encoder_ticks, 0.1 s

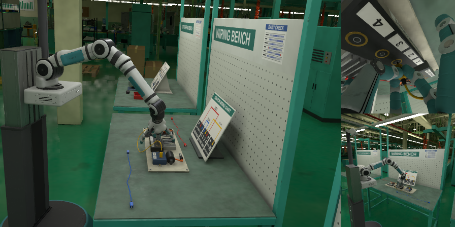R joints 10 61 76 38 58 -139, 674 21 884, -4 54 -84, -22 82 53, 1, tips 0 0 138, 89 -29 145, 12 5 144, -12 6 144, -89 -29 145. Torso joints 763. Base. Camera 895 -1758 1531, -8 96 -27, 99 10 6
2167,2745,2910,2481,2711,468,1,0,0,138,89,-29,145,12,5,144,-12,6,144,-89,-29,145,763,0,0,2048

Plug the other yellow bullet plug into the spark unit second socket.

2167,2753,2903,2480,2710,468,0,0,5,134,90,-29,145,-4,-5,133,3,-4,133,-89,-29,145,763,0,0,2048
